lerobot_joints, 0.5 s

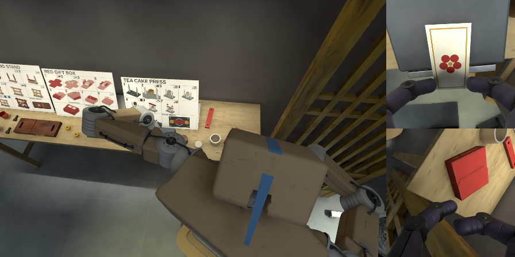R joints 63 9 -76 101 -67 -34 96, 354 55 149, 22 50 -84, 33 77 55, 0, tips 0 0 146, 0 11 108. L joints 76 109 -118 127 -52 -19 -144, 98 501 71, 0 0 -100, 45 -89 0, 33, tips 0 26 130, 0 -24 131. Torso joints 579. Base. Camera -133 26 1148, 35 33 -88, 61 -79 -5
{"right_j1.pos": 63.0, "right_j2.pos": 9.5, "right_j3.pos": -76.1, "right_j4.pos": 101.1, "right_j5.pos": -67.2, "right_j6.pos": -34.2, "right_j7.pos": 95.9, "right_grip.pos": 0, "right_thumb_x.pos": 0.0, "right_thumb_y.pos": 0.3, "right_thumb_z.pos": 145.9, "right_index_x.pos": 0.0, "right_index_y.pos": 11.4, "right_index_z.pos": 108.2, "left_j1.pos": 75.9, "left_j2.pos": 109.4, "left_j3.pos": -117.8, "left_j4.pos": 127.2, "left_j5.pos": -52.1, "left_j6.pos": -19.4, "left_j7.pos": -143.5, "left_grip.pos": 26, "left_thumb_x.pos": 0.0, "left_thumb_y.pos": 26.1, "left_thumb_z.pos": 130.3, "left_index_x.pos": 0.0, "left_index_y.pos": -23.7, "left_index_z.pos": 130.9, "t1.pos": 579.3, "forward.pos": 0.0, "left.pos": 0.0, "turn_left.pos": 0.0}

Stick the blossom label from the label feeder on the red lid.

{"right_j1.pos": 63.0, "right_j2.pos": 9.4, "right_j3.pos": -76.1, "right_j4.pos": 101.1, "right_j5.pos": -67.2, "right_j6.pos": -34.2, "right_j7.pos": 95.8, "right_grip.pos": 0, "right_thumb_x.pos": 0.0, "right_thumb_y.pos": -0.3, "right_thumb_z.pos": 146.6, "right_index_x.pos": 0.0, "right_index_y.pos": 11.5, "right_index_z.pos": 108.1, "left_j1.pos": 75.8, "left_j2.pos": 110.2, "left_j3.pos": -115.8, "left_j4.pos": 128.1, "left_j5.pos": -54.1, "left_j6.pos": -18.8, "left_j7.pos": -142.8, "left_grip.pos": 15, "left_thumb_x.pos": 0.0, "left_thumb_y.pos": 23.1, "left_thumb_z.pos": 128.3, "left_index_x.pos": 0.0, "left_index_y.pos": -17.8, "left_index_z.pos": 128.7, "t1.pos": 579.3, "forward.pos": 0.0, "left.pos": -0.1, "turn_left.pos": 0.0}
